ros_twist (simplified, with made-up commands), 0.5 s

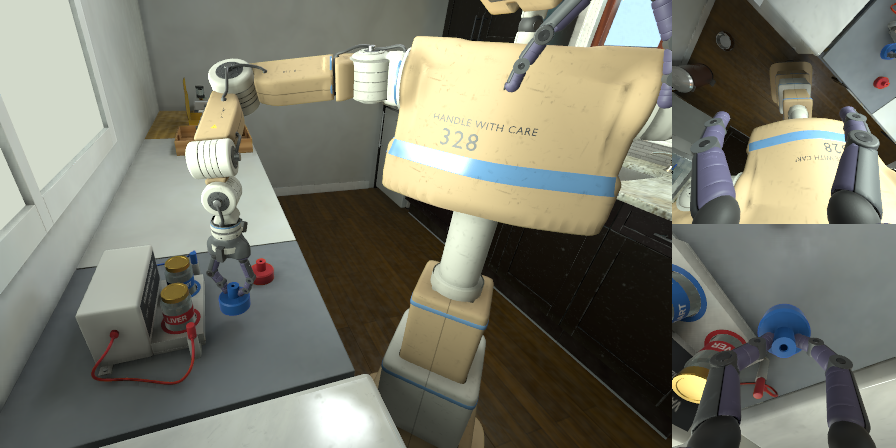R 327 -448 100, 1 0 -100, -28 96 0, 17, tips 0 -17 146, 0 17 146. L 275 72 579, 0 0 -100, 0 -100 0, 126, tips 0 75 146, 0 -74 147. Base. Camera 759 2 609, -79 -37 -48, -45 89 6

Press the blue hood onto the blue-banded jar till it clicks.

right_twist: {linear: {x: 0.011, y: -0.170, z: 0.138}, angular: {x: 0.00, y: 0.00, z: -0.11}}
right_gripper: {position: 0.003}
right_thumb: {thumb_x: 0.000, thumb_y: 0.000, thumb_z: 0.000}
right_index: {index_x: 0.000, index_y: 0.000, index_z: 0.000}
left_twist: {linear: {x: -0.001, y: 0.000, z: 0.000}, angular: {x: 0.00, y: 0.00, z: 0.00}}
left_gripper: {position: 0.126}
left_thumb: {thumb_x: 0.000, thumb_y: 0.000, thumb_z: 0.000}
left_index: {index_x: 0.000, index_y: 0.000, index_z: 0.000}
cmd_vel: {linear: {x: 0.000, y: 0.000}, angular: {z: 0.000}}
